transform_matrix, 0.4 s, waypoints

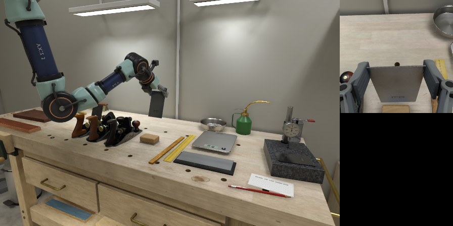R 470 -156 223, 79 2 -62, 2 -100 -1, 72. Base. Camera -387 -633 391, 87 42 -26, 44 -90 1
matrix: 0.618 0.025 0.786 0.470 0.009 -1.000 0.024 -0.156 0.786 -0.008 -0.618 0.223; gripper: 0.072
base: 0.000 0.000 0.000

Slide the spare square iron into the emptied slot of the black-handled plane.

matrix: 0.618 0.023 0.786 0.470 0.008 -1.000 0.023 -0.155 0.786 -0.008 -0.618 0.223; gripper: 0.060
base: 0.000 0.085 0.000
